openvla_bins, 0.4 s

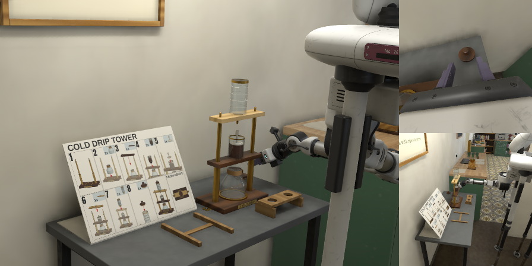R 221 119 2008, -60 39 70, 71 -15 69, 50. Base. Camera 679, 5 -97 -24

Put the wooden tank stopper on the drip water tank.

126 130 130 128 128 128 117 128 128 128
